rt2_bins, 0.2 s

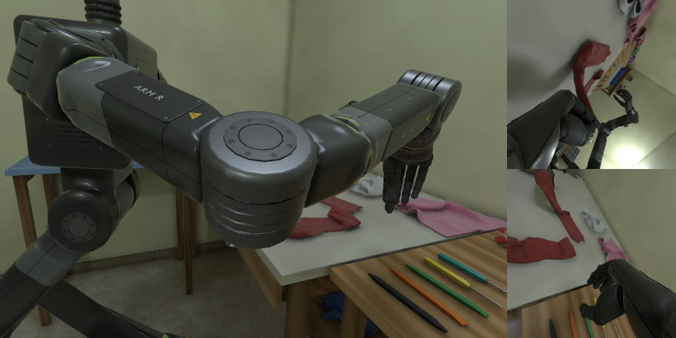R 569 -180 942, 0 0 -100, 53 85 0, 37, tips 15 21 124, 21 73 125, 4 73 125, -12 73 122, -28 75 109. L 464 266 933, -5 -83 56, -28 55 79, 0, tips 12 -47 120, 21 -45 124, 2 -50 127, -13 -47 122, -27 -49 109. Base. Camera 235 -663 1139, 13 96 -26, 99 -12 4

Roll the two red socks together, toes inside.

0 128 128 128 128 128 128 156 128 128 128 128 128 128 128 128 128 128 128 128 128 128 128 127 128 127 152 117 124 255 128 128 128 128 128 128 128 128 128 128 128 128 128 128 128 128 128 128
